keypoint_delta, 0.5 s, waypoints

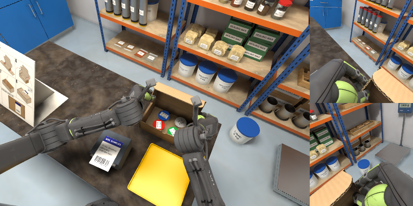R 207 546 342, -9 68 72, 100 8 5, 3, tips 20 41 123, 24 61 127, 5 55 127, -10 42 56, -22 42 51. L 29 548 429, 63 68 37, 57 -9 -82, 3, tips 19 -41 124, 26 -61 128, 8 -57 126, -10 -43 56, -22 -42 51. Base. Camera 702, 6 81 59, 100 -7 0

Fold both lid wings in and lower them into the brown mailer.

R483566460503467526494462528t498519491i497481493m500485492r500500500l501500500 L480563462519469517527464512t500479491i495522492m498512494r500501500l500500500 B500500500
